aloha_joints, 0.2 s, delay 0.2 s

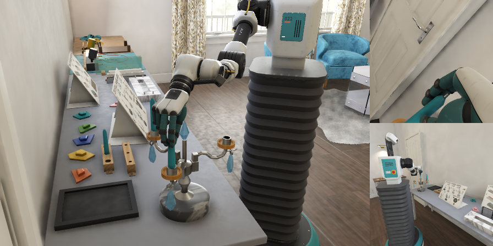R joints 57 4 48 -2 -51 5, 758 -280 315, 28 -2 -96, 95 -11 28, 11, tips 15 33 125, 24 60 125, 7 59 125, -10 43 56, -22 42 51. Torso joints 447. Base. Camera 1474 -28 697, -88 -26 -40, -29 96 0
[0.992, 0.061, 0.835, -0.031, -0.898, 0.095, 0.11, 0.015, 0.033, 0.125, 0.024, 0.060, 0.125, 0.007, 0.059, 0.125, -0.010, 0.043, 0.056, -0.022, 0.042, 0.051, 0.447, 0.000, 0.000, 0.000]

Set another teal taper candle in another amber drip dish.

[0.992, 0.061, 0.836, -0.031, -0.899, 0.095, 0.29, 0.015, 0.023, 0.125, 0.024, 0.071, 0.125, 0.006, 0.071, 0.125, -0.010, 0.043, 0.059, -0.021, 0.040, 0.054, 0.447, 0.000, 0.000, 0.001]
